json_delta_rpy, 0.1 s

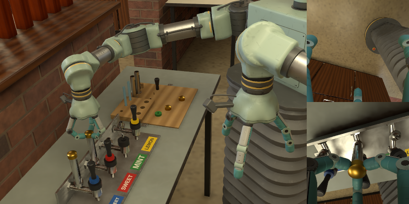R 605 -287 171, 0 0 -100, -100 8 0, 23, tips 0 -21 131, 17 9 131, -17 9 131. L 400 215 353, 0 0 -100, 0 -100 0, 142, tips 0 82 147, 71 -41 147, -71 -41 147. Base. Camera 862 664 849, -40 -76 -51, -87 50 -6

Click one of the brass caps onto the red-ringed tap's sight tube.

{"right": {"grip": 0.06}, "left": {"position": {"x": -0.5, "y": -0.2, "z": 0.2}}}
